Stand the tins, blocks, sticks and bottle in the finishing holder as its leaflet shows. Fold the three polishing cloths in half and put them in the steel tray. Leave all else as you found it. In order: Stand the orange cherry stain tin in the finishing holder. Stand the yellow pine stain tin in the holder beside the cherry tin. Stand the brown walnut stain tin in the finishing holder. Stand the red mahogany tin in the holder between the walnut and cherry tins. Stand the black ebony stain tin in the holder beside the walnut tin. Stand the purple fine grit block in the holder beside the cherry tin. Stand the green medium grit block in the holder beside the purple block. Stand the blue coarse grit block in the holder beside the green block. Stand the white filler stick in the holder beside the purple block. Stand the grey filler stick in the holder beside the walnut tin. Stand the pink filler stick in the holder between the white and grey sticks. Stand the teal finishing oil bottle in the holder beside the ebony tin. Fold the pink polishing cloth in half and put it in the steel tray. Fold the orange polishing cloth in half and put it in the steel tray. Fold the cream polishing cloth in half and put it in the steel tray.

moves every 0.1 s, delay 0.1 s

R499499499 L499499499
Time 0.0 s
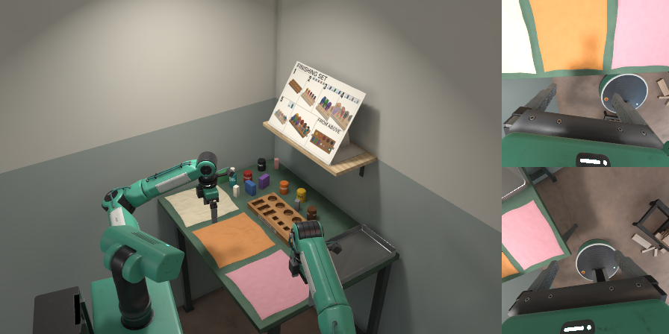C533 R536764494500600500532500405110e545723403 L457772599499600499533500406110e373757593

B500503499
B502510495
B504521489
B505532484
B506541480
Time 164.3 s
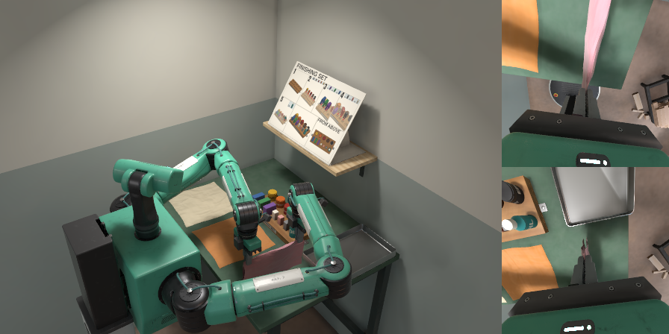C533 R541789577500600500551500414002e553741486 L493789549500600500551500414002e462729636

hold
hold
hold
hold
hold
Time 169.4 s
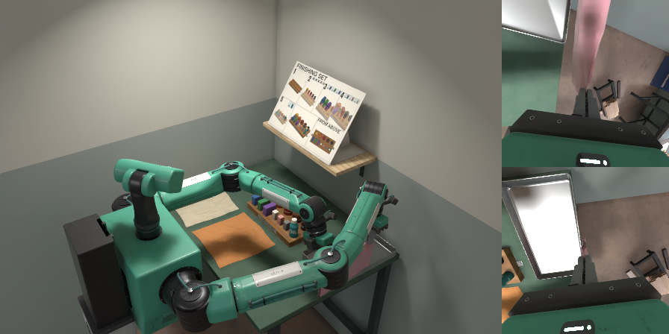C533 R605784569504600495558494419002e552739494 L559785538522593470553463424002e478743617

B540519494
R499500502 B545522493
B547523493
B544521493
B538518494
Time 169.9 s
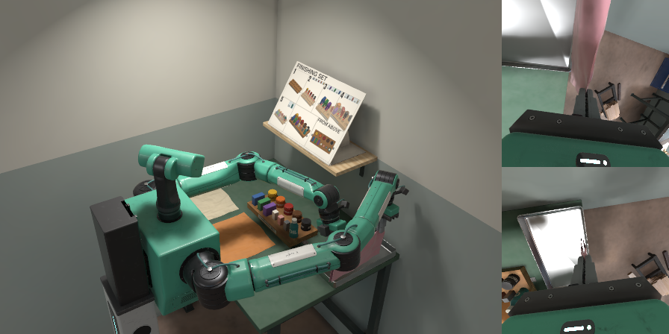C533 R619785587504600494556493417002e564739511 L573785557521593469552463423002e493743635

B529514496
B518508498
hold
hold
hold
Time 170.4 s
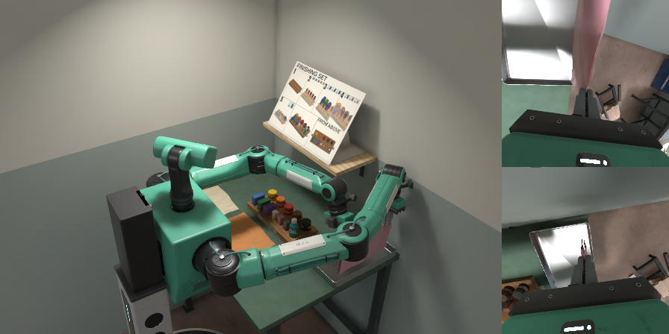C533 R626784594504600494555493417002e572739520 L580785564520593469551463423002e502742646

hold
hold
hold
hold
hold
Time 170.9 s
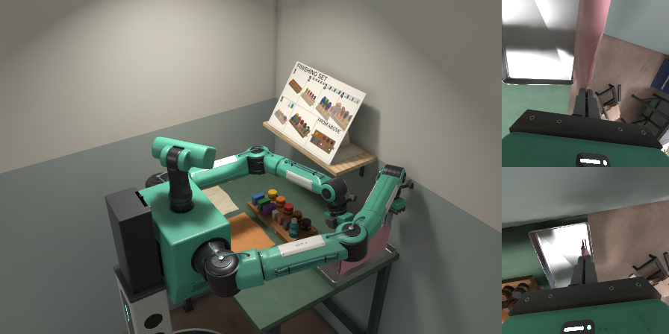C533 R626785594504600494555493417002e572739521 L580785564520593469551463423002e502743646

hold
hold
hold
hold
hold
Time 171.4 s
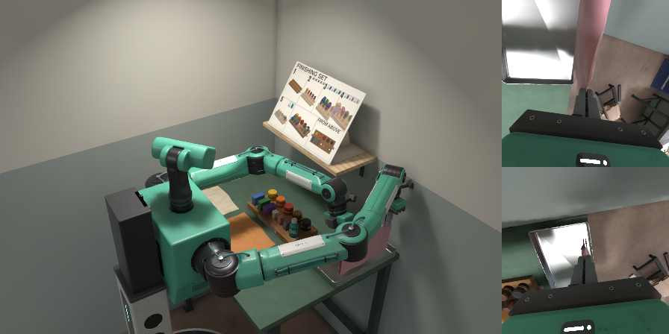C533 R626784594504600494555493417002e572739521 L580785564521593469551463423002e502743646

hold
hold
hold
hold
hold
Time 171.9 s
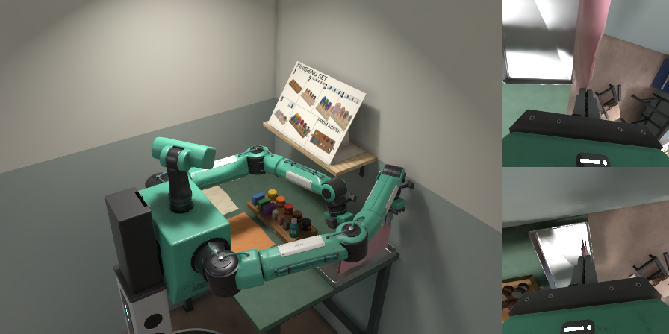C533 R626784594504600494555493417002e572739520 L580785564521593469551463423002e502743646

hold
hold
hold
hold
hold
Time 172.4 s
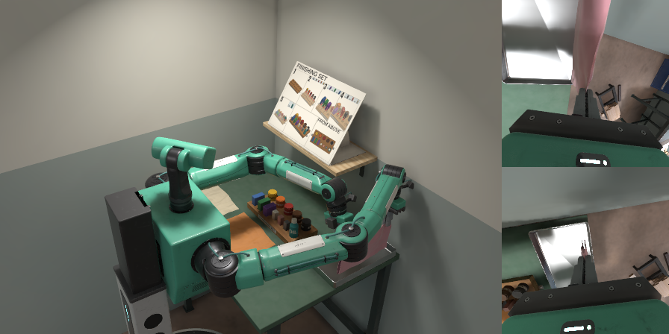C533 R626784594504600494555493417002e572739520 L580785564521593469551463423002e502743646

hold
hold
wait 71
R498502501 L497502502
R498506501 L496505503500501500500
R497511502 L496509505
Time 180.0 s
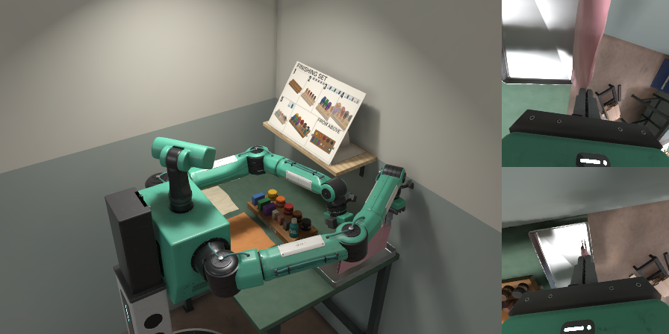C533 R626785594504600494555493417002e572740521 L579786564520593469551463422002e502743647

R497514503500501500500 L496512505
R497516503 L496515505
R497515503 L496515504
R496515503 L496515503
R496515503 L496515503
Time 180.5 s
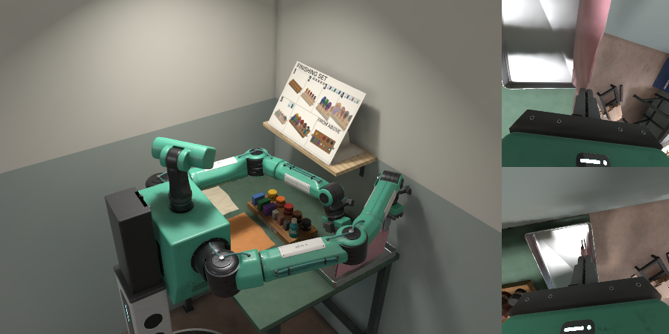C533 R626793595504600494554493416002e572743521 L578793567520593469550463422002e501747649

R495513505 L495514505
R493512508 L494512509
R492511511 L492510511
R491510511 L491510512e494505512
R491509511 L491510512
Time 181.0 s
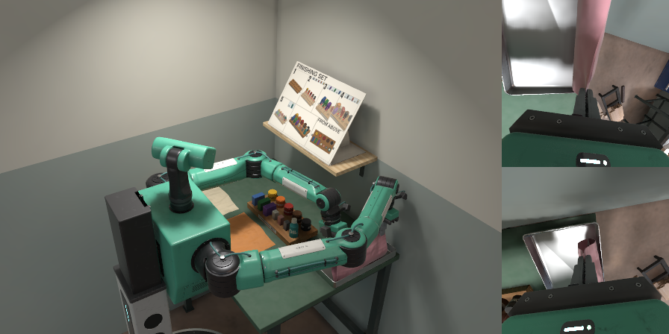C533 R623800599504600494554493416002e572747523 L576800570520593469550463422002e499752653

R491510511 L492510511
R492510511 L492511510
R492510510 L492510511
R492510510 L492510511
R491510511 L492510511
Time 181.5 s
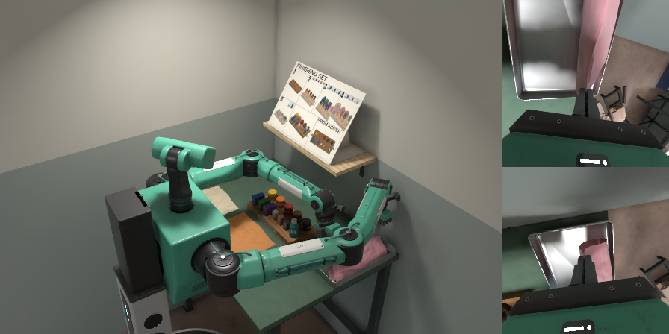C533 R620806604504600494554493416002e571750527 L572806576520593469550463422002e496754659

R491510511 L492510510
R492511510 L492511511
R492511510 L492511510
R492511510 L492511510
R492511510 L492511510e493505509
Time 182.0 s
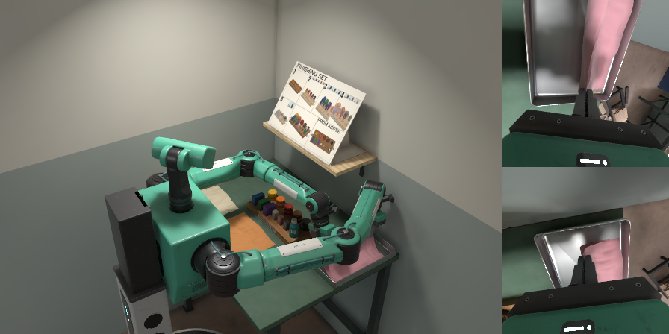C533 R616813611504600494554493416002e569754532 L568813582520593469550463422002e491759666

R492511509 L492511510
R492511510 L493511510
R492511510 L492511510
R493511509 L493511510
R493511509 L493511510
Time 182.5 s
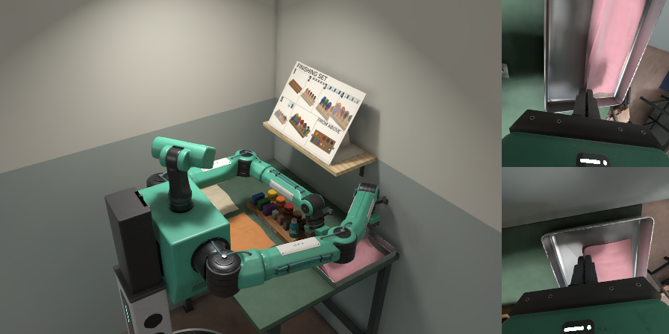C533 R612820616504600494554493416002e567757537 L564819587520593469550463422002e487762671

R493511509 L493510509
R493510508 L494508508
R494507506 L495506506
R497504503 L496504503
R498502501 L498502502
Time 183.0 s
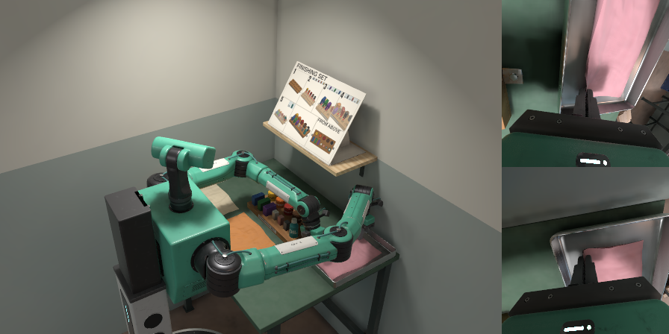C533 R610825620504600494554493416002e566760541 L562824591520593469550463422002e484764673

L499500500
hold
hold
hold
R499499499500500500520 L499498500500500499520
L499497500
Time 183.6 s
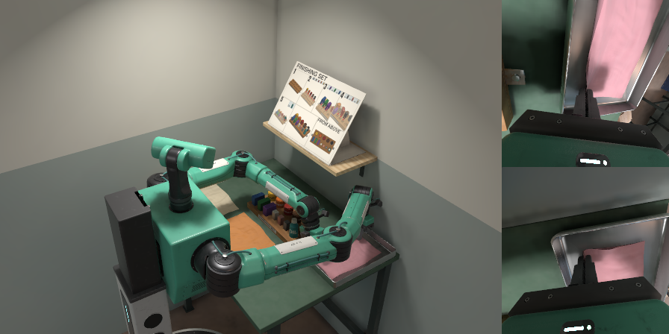C533 R609825621504600494554493416002e565760541 L562825592520593469550463422002e484764674

R499498499 L499497500500500500500
hold
hold
hold
hold
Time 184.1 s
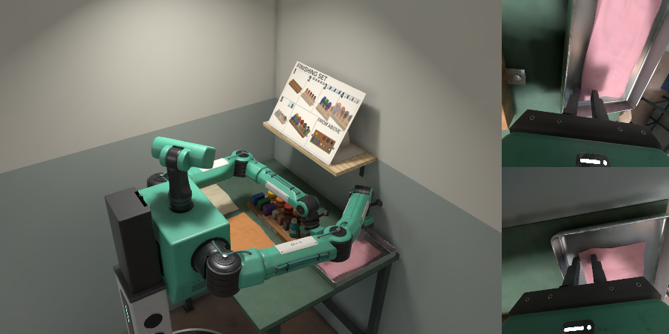C533 R609825620504600494554493416022e565760541 L561824592520593469550463422022e484764674

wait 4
R499499498
hold
hold
hold
R499492499 L499492500
R499484499 L499484500
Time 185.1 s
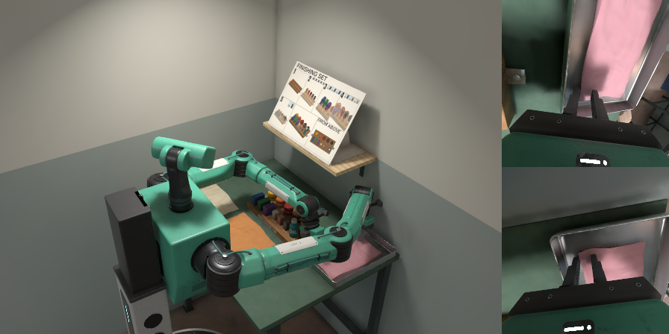C533 R609825620504600494554493416022e566760541 L561824592520593469550463422022e484764674

R499476499 L498477501e500487502
R497473498500500500504 L497473501500500500503e500485502
R494475494 L494473499501500501500e501485500
R492478489501500500505 L490476496503500502508e503483498
R488484483502500501500 L484481492506500504500
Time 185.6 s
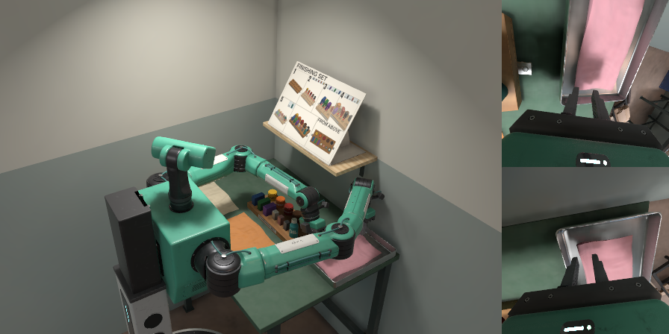C533 R609814619504600494554493416026e567754538 L560813592520593469551463422025e484757675

R485487479502500501505 L479484490509500505506
R484487478502500501500 L477484488510500506500
R482489477501500502505 L476486488510500506505
R483489477501500502500 L476487488510500507500
R484489478502500501504 L476487489509500506504
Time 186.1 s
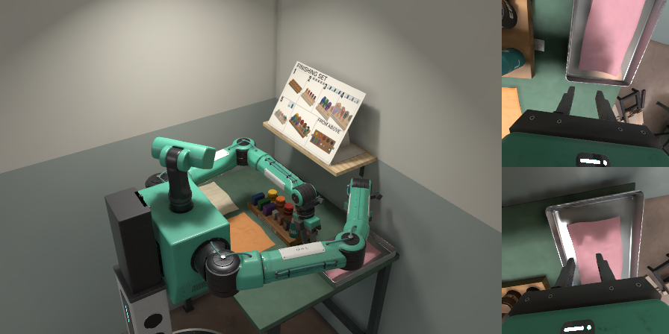C533 R601808609502600497554496416042e572751522 L550804587511598483553480418041e488746670

R484489479502500501500 L477487489509500506500
R485491482 L480488490508500505500
R489493487 L485491493506500504500e506486488
R493495491500500501500 L489494495504500503500
R495496496 L494496498
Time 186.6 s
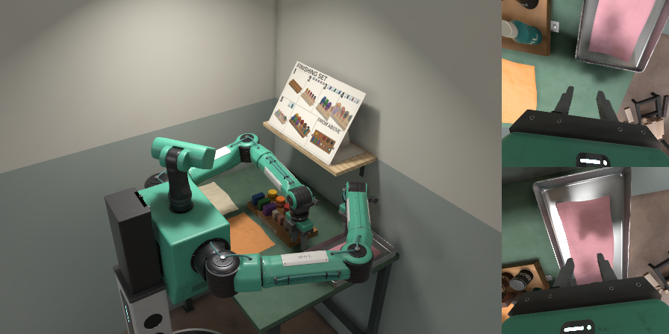C533 R594803598501600500554499416046e574750507 L540798581501600499554499416045e492736662

hold
R499499500
hold
hold
hold
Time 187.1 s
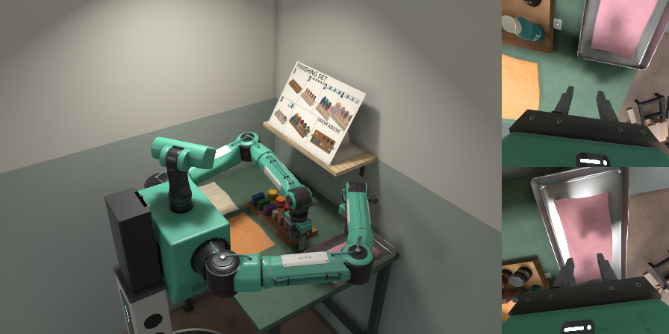C533 R593802597500600500554500416046e574750507 L539797581500600500554500416045e493736662

B497499503
B487495511
B473488522
B461482533
B452478541
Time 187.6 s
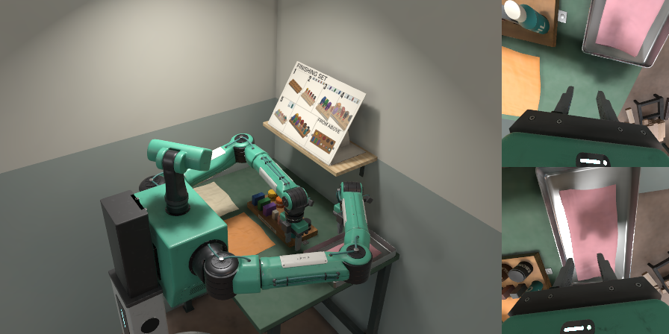C533 R586803599500600499558500419046e572750507 L533798580500600499558500419045e485736659

B447476544
B446476545
B451478542
B458481537
B469486527
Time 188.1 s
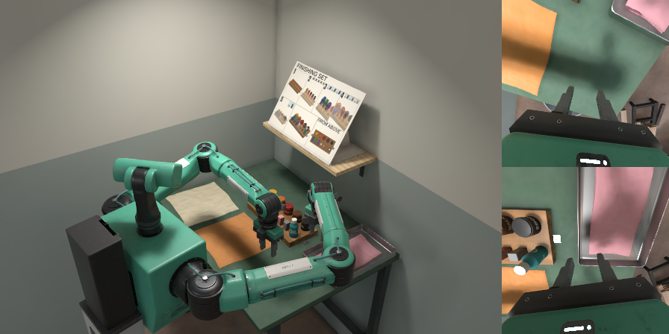C533 R559802597500600500570500429046e560750505 L509797570500600500570500429045e451736642

B482492516
hold
hold
hold
hold
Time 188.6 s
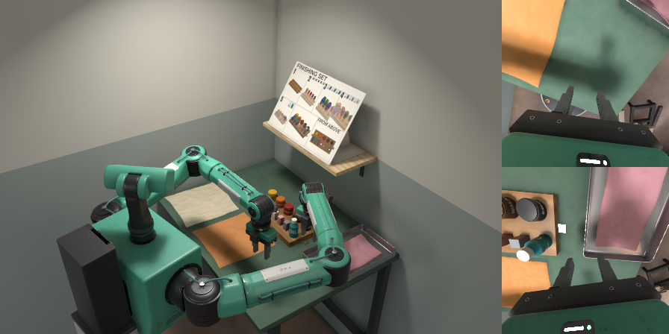C533 R554803598500600500573500432046e557750505 L505798569500600500573500432045e440736635

hold
hold
hold
hold
R492499506500501500500 L492500506500501500500
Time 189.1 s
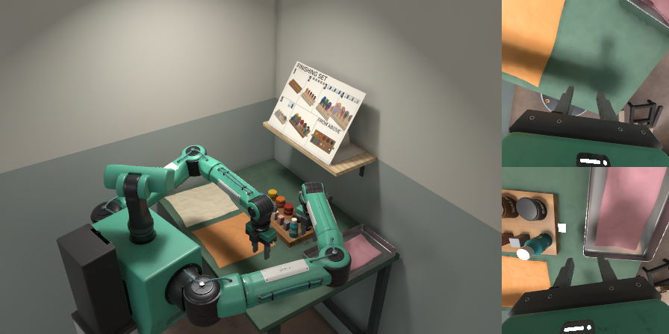C533 R554803597500600500573500432046e557750505 L505798568500600500573500432045e440736635

R483498512500502500500 L483500512500502500500
R474498519500504500500 L475501520500504500500
R469499524500505500500 L470502525500505500500
R468499526500505500500 L468503527500505500500
R468499526500505500500 L468503527500505500500e465501523
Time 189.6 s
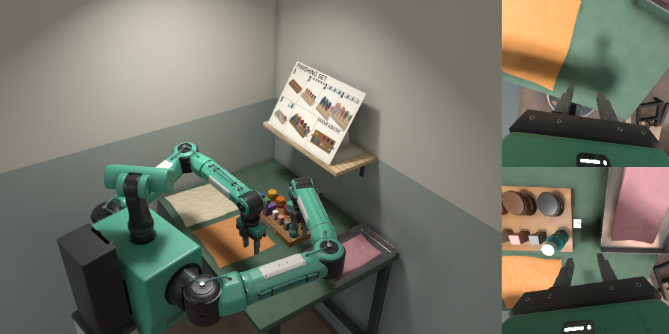C533 R543802606500600500569500427046e554750513 L494799577500600500569500427045e431737643

R468499525500505500500 L469502526500505500500
R467499525500505500500 L469502526500505500500
R468499525500505500500 L468503526500505500500
R468499526501505500500 L468503527501505501500
R468499526501505500500 L469503526501505501500
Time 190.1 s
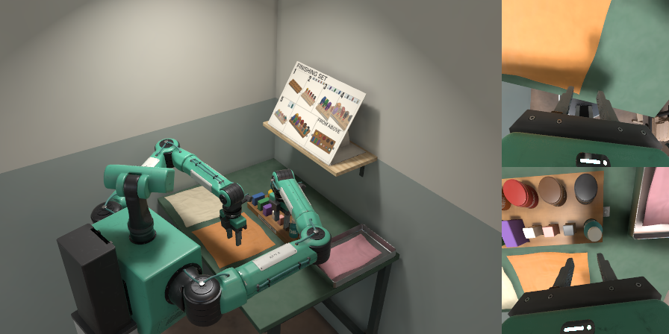C533 R526802620500600499562500421046e546750528 L477800591501600499562499421045e411738654

R468499525500505500500 L469502525500505500500
R468499525500505500500 L468502526500505500500e455502512
R468498524500505500500 L469502526501505500500
R471498522501505500500 L472502524501505501500
R474499520501504500500 L475502521500504501500
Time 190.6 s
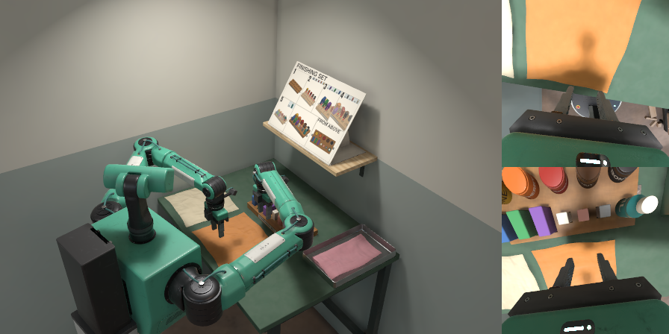C533 R509802634500600499554499416046e534749543 L461802606501600500554500416045e389740661

R481500515500503500500 L482502515500503501500
R487499509500502500500 L488501509
R494499503 L494500504501501500500
hold
hold
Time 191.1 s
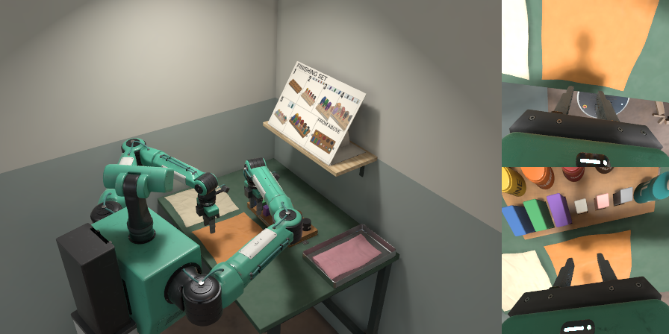C533 R502802640500600500550500414046e526749551 L453803612500600500550500414045e376742662

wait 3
L501499498
R501499498
L501499498
hold
hold
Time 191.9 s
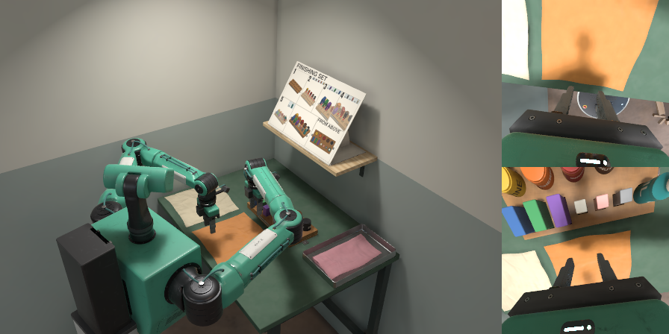C533 R502802640500600500550500414046e526749550 L454803612500600500550500414045e376742662

hold
R500505498 L499505498
R501513498 L499512498
R501521498 L499520498
R501525499 L500525499
R501527498 L499527499e501512501
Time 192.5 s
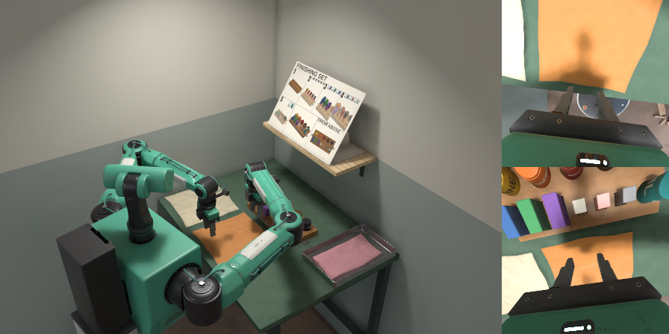C533 R502808640500600500551500414046e526752550 L453808612500600500550500414045e376745662

R501526498 L499527498e503513500
R501527497501501500500e499511501 L499527498e503513500
R501526498e498513501 L499526498
R501519498 L499519499500500500500
R499513498 L500512498
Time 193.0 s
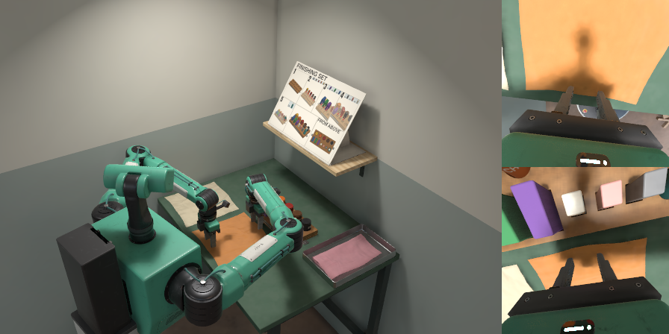C533 R503824639500600500550500413046e526761550 L453824611500600500550500414045e377753662

R500504499 L500505499
hold
hold
hold
R500499498
R500501498 L500500498
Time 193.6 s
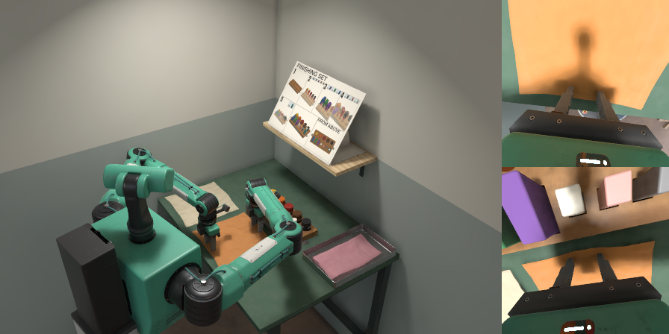C533 R503826640500600500550500413046e526761550 L453826611500600500550500414045e377753662

R500502498 L500501498
R500502499 L500502499
R500502499 L500502499
R499502499 L500502499
R499502499 L500502499
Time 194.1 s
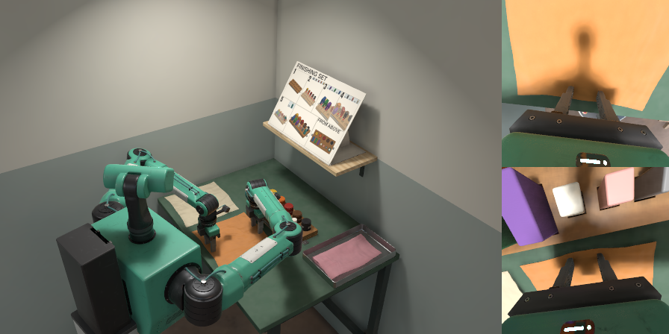C533 R503827639500600500550500413046e526762550 L453828611500600500550500414045e378754662

R500503499 L500502499
R500503499500500500500 L500502499
hold
hold
R499502499500500500494 L500502499500500500494
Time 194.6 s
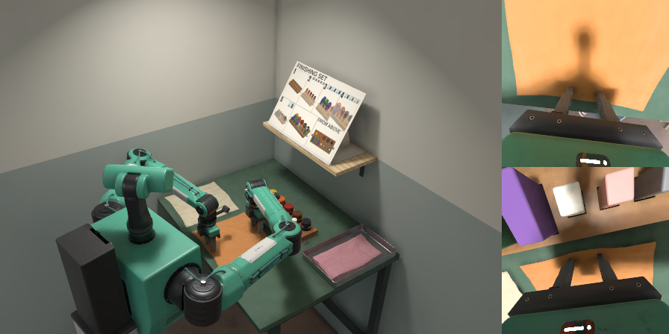C533 R503827639501600500550500413046e526762550 L453828611500600500550500414045e378754662

hold
hold
R500502498
R500502498500500501492 L500501499500500500492
hold
hold
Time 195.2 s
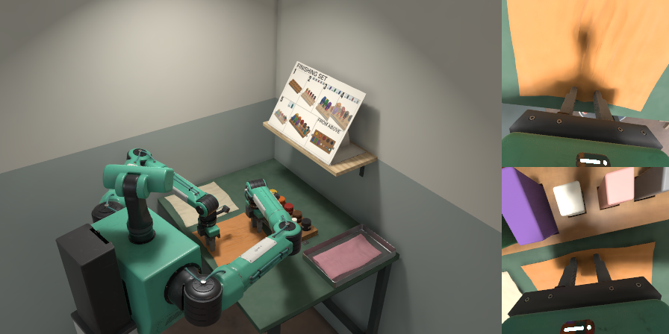C533 R503827639501600500550500413033e526762550 L453828611500600500550500413033e378754662

L500502499
R500502499500500500493 L500502499500500500493
hold
L500501499
hold
R500503499500500501492 L500502499500500500492
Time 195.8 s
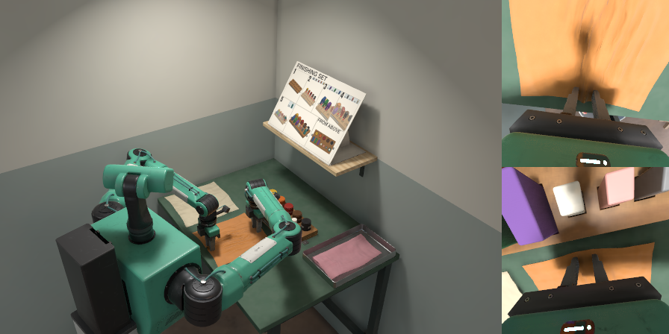C533 R503827639501600500550500413026e526762550 L453828611500600500550500413026e378754662

hold
R500502498
hold
R500502499500500500492 L500502499500500500491
hold
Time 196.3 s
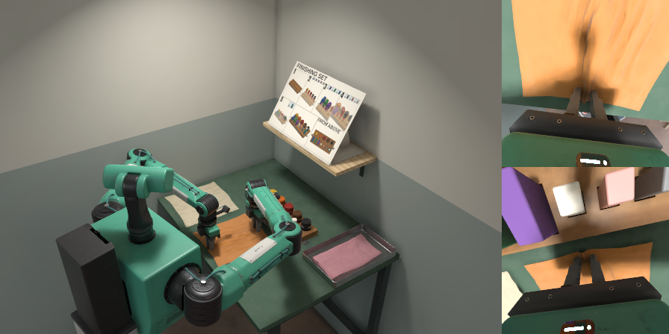C533 R503827639500600500550500413011e526762550 L453828611500600500550500413011e378754662

L500501499
hold
R500502499500500500494 L500502499500500500495
R500502499501500500494 L500502499500500500495
hold
hold
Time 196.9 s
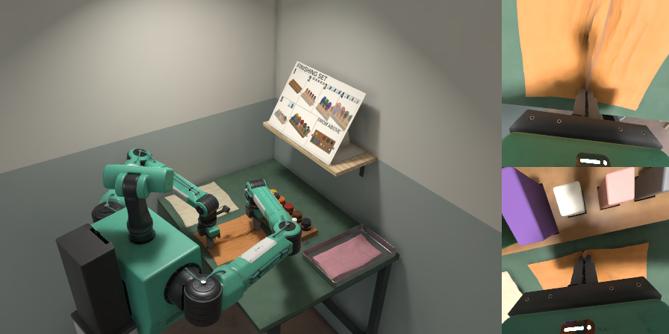C533 R503827639501600500550500413003e526762550 L453828611500600500550500413003e378754662

R500503499
hold
hold
R500502499
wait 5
R500503499
hold
R500502499
hold
hold
hold
R500503499
hold
R500502499
hold
hold
hold
hold
R500503499
hold
R500502499
hold
hold
hold
R500503499
hold
R500502499
hold
hold
hold
R500503499
hold
R500502499
hold
hold
hold
R500503499
hold
R500502499
hold
hold
hold
R500503499
hold
hold
R500497499 L500496499
R500491499 L500490499
R500483498 L500483499
R499477498500500500500 L499478498
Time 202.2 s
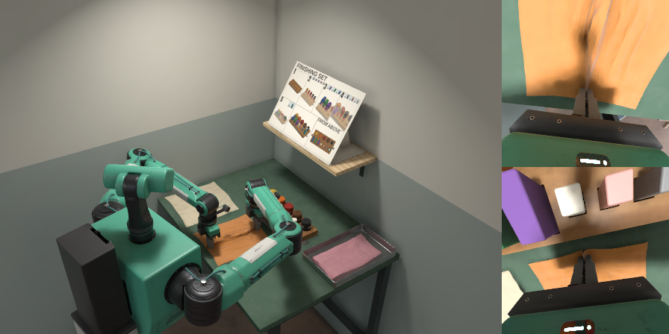C533 R503826640500600500550500413003e526761550 L453826611500600500550500413003e378754662

R500475498 L499476498
R500476499 L500476499
R500477499 L500476499
R500476499 L500477499
R500476499 L500476499
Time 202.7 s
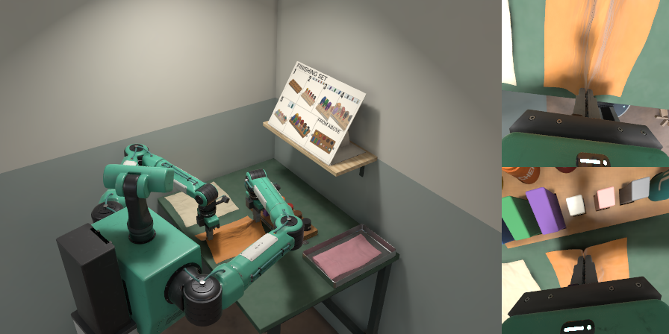C533 R503814640500600500550500413003e527755550 L453814611500600500550500413003e376748662

R500476499 L500476499e499486499
R499476499 L500476498
R500477498 L499477498
R500476499 L499477499
R500476499 L500477499
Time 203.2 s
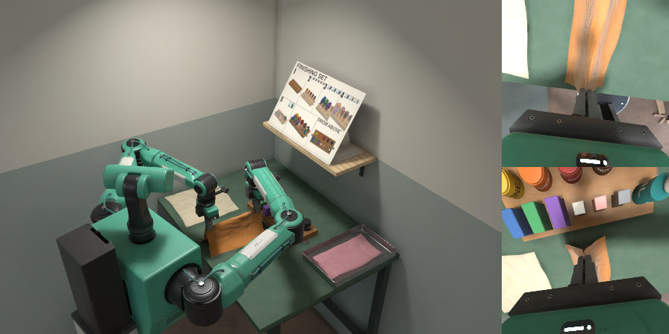C533 R503802640500600500550500413003e527749550 L453802611500600500550500413003e375741662

R499476499 L500476499
R500477498 L500476498
R500478498 L500478498
R500480499 L500481499
R500485499 L500485499
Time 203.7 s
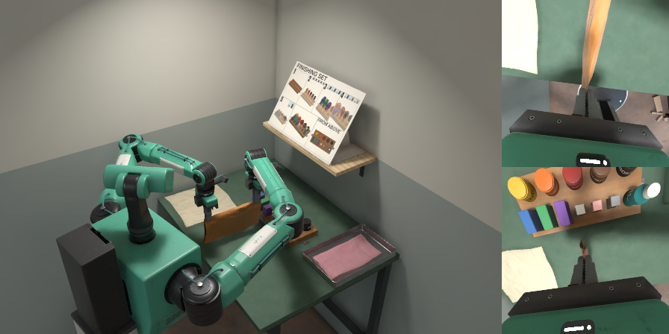C533 R503788640500600500550500413003e526741550 L453789611500600500550500413003e375735661

R500490499 L500490499
L500495498
R500498498
hold
L500499499
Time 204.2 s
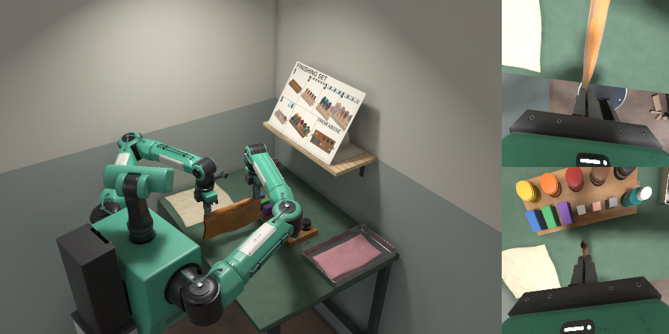C533 R503785640500600500550500413003e525740550 L453785611500600500550500413003e375734661

hold
hold
hold
hold
hold
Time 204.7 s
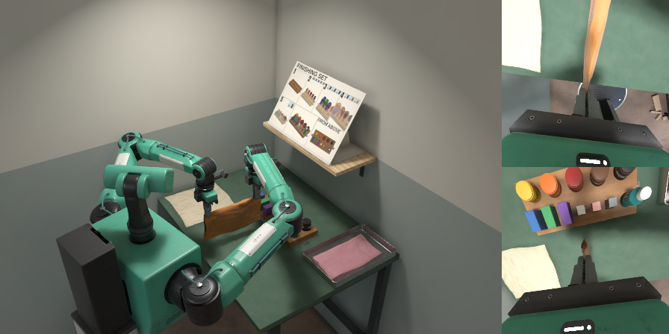C533 R503785640500600500550500413003e525740550 L453785612500600500550500413003e375734661

hold
hold
hold
hold
hold
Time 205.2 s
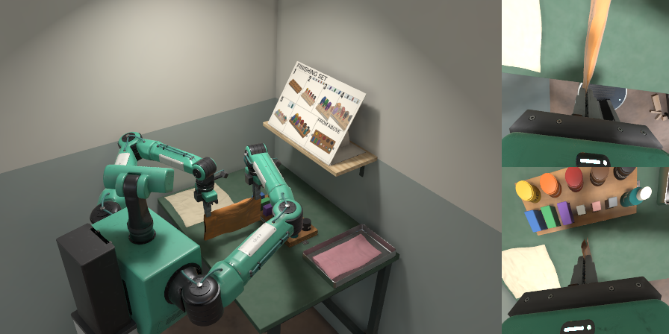C533 R503785640500600500550500413003e525740550 L453785612500600500550500413003e375734661

hold
hold
R504498494500499500500 L505499493e507496500
R508498489500498500500 L510499486499499499500
R513499483500497500500 L516499479499497499500
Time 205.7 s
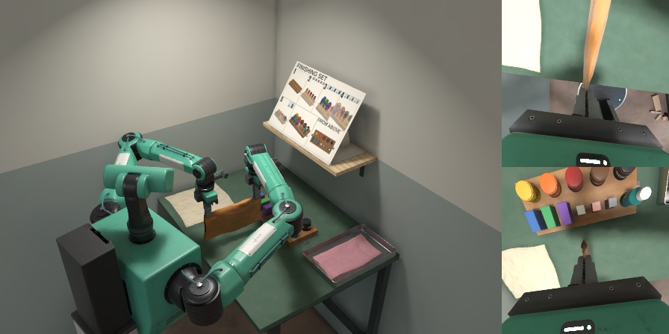C533 R503785639500600500550500413003e526740549 L453785611500600500550500413003e376734661

R515499480500497500500 L519499475499497499500
R516498479500497500500 L520498473499497499500
R516498478499496500500 L520499473498496498500
R516498478499496500500 L520499473498496498500
R516498479500497500500 L520499474498497499500e530495492
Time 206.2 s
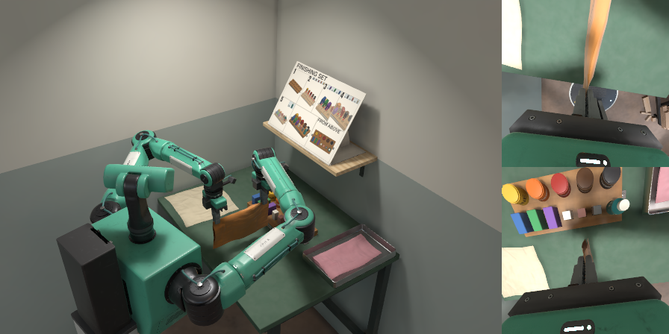C533 R511785630500600500555500417003e535740541 L463785599502600497555497417003e390732659

R516498479500497500500 L520498473498497499500
R516498478499496499500 L520498473499497498500
R516498479499496499500 L520499473499497498500
R516498479500497500500 L520499474498496499500
R516498479500497500500 L520499474498496499500
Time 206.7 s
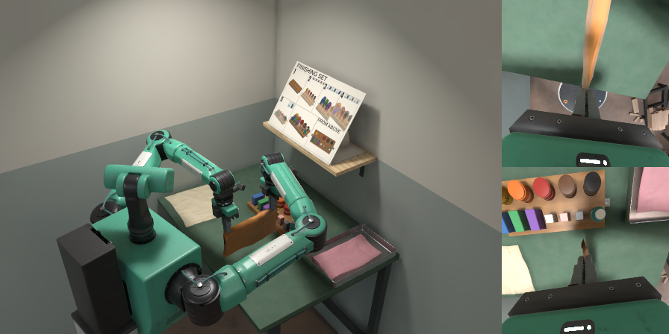C533 R520784618501600499561498421003e545740528 L475785584505600495560493421003e410729653

R516499479499496500500 L520499474498497498500
R516499479499496500500 L520499474498497498500
R516498479499497500500 L520498474498497498500e526497485
R515498479500497500500 L520498474498497498500
R515498479500496500500 L519498474499496498500
